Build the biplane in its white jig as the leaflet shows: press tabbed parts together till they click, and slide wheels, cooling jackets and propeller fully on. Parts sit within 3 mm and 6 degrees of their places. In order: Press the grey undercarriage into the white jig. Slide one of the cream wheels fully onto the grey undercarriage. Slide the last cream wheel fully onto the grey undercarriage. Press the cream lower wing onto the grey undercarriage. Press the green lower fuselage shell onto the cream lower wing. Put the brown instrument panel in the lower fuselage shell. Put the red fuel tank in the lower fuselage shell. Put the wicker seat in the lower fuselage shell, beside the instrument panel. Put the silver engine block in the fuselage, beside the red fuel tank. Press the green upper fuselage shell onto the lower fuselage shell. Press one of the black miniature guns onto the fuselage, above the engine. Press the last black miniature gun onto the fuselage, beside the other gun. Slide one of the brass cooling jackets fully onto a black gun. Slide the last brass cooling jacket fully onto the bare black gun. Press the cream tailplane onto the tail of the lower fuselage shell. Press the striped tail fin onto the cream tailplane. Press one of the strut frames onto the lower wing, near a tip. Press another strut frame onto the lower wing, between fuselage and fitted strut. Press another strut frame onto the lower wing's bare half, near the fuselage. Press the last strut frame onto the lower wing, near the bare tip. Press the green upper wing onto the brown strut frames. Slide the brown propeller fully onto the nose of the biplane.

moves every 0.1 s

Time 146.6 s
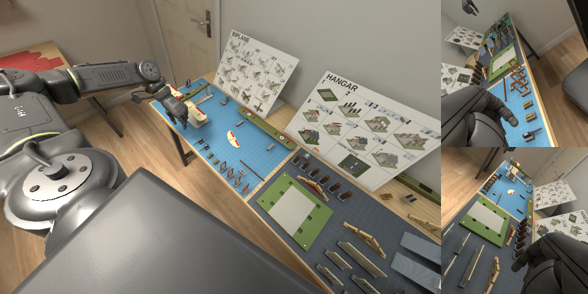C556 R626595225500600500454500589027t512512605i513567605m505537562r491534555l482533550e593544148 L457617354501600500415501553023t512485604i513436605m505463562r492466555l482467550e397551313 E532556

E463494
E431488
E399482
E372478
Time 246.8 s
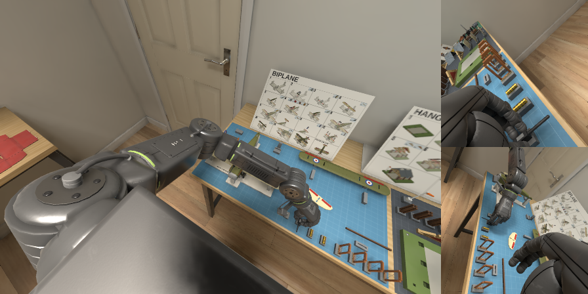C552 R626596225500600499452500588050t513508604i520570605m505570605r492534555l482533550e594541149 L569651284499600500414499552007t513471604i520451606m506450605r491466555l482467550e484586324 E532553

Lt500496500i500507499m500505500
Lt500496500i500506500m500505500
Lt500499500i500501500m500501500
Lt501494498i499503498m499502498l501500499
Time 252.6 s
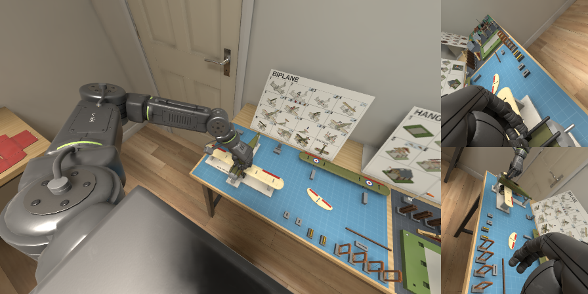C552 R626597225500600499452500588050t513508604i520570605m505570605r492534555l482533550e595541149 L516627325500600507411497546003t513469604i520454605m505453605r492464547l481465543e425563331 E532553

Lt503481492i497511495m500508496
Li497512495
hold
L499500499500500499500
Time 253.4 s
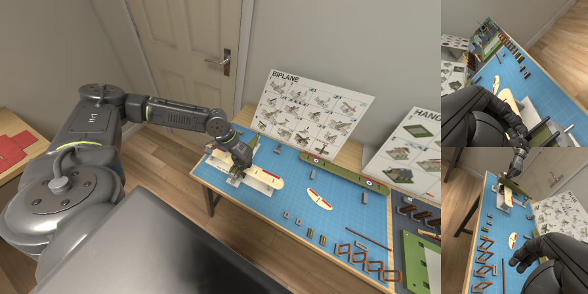C552 R626597225500600499452500588050t513508604i520570605m505570605r492534555l482533550e595541149 L516627325502600506411499546002t513468604i519454605m506453605r492464547l481465543e424564331 E532553

L499504500
L499505500
L499506499
L499508500
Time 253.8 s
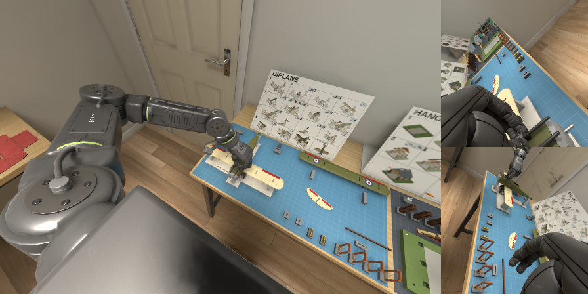C552 R626597225500600500452500588050t513508604i520570605m505570605r492534555l482533550e595541150 L516627326502600506411499546002t513468604i519455605m506454604r492464547l481465543e424564332 E532553

L499509500
hold
hold
hold
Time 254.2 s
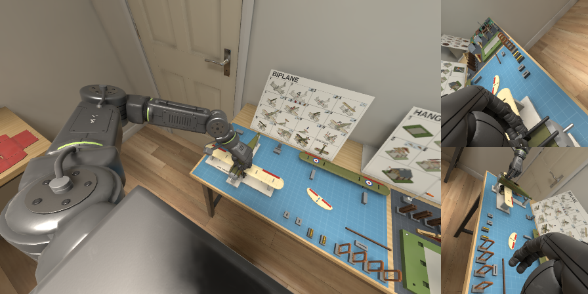C552 R626597226500600500452500588050t513508604i520570605m505570605r492534555l482533550e595541150 L516628326502600506411499546002t512469604i519455605m506454604r492464547l481465543e424564332 E532553

L498505500
L498503500t503480492i498509496m498508497
L499501500
R499499500 L499499500
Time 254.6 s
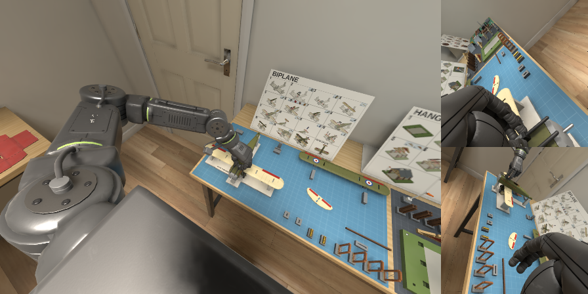C552 R626597225500600499452500588050t513508604i520570605m505570605r492534555l482533550e595541150 L516628325502600506411499546002t512469604i519455605m505454604r492464547l481465543e424564331 E532553

L499498500
L499496500
Lt503481492m500509495
hold
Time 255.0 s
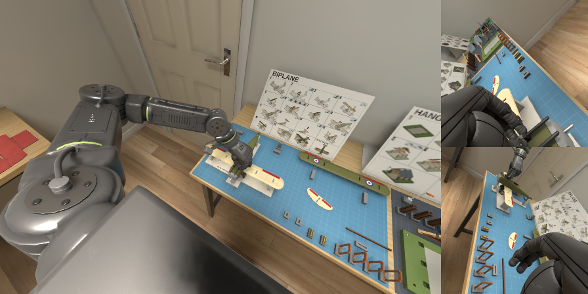C552 R626597225500600499452501588050t513508604i520570605m505570605r492534555l482533550e595541149 L516627325502600506411499546002t512469604i519455605m504454605r492464547l481465543e424564331 E532553

hold
Lt501490497i499505498m500505498
L499499500t500499500i500501500m500500501
Lt500501500i500499500m500499500
L499499500t500501500i500498500m500498500
L499496499t500502499i500498499m500498499
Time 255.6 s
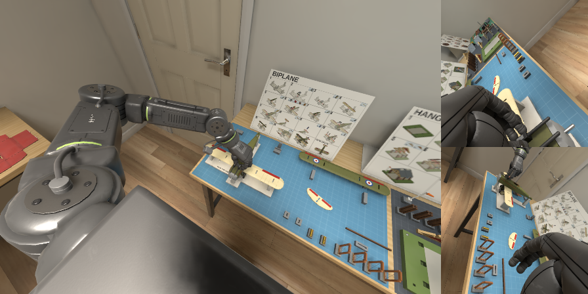C552 R626597225500600499452500588050t513508604i520570605m505570605r492534555l482533550e595541149 L516627325502600506411499546006t512470604i519453605m504452605r492464547l481465543e424564331 E532553

L499491499i500498500
L499484499
L499479499t500501500i500498500m500499500r500501501l500500501
L499479500m500499500
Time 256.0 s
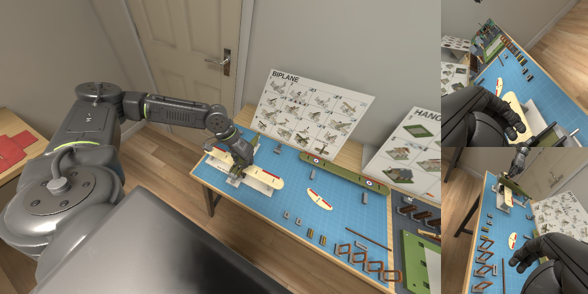C552 R626597225500600499452500588050t513508604i520570605m505570605r492534555l482533550e595541149 L516622325502600506411499546009t512472604i519451605m504450605r492464547l481465543e423562331 E532553

L499482500t501500501i501498500m501499500r500502505l501502504
L498488500r500501504l501503504
Lm501499500l501501504
Lr500501504l500500503
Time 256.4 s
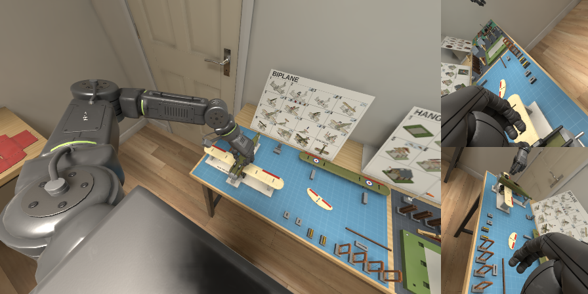C552 R626597225500600499452500588050t513508604i520570605m505570605r492534555l482533550e595541149 L516618325502600506411499546011t513472604i520449605m505449605r492466552l482467548e423561331 E532553

Lr500501504
L499500499r500501502
Lr500500501l500500501
Lt500501500i500498501
Lt500509502i500489503m499505497
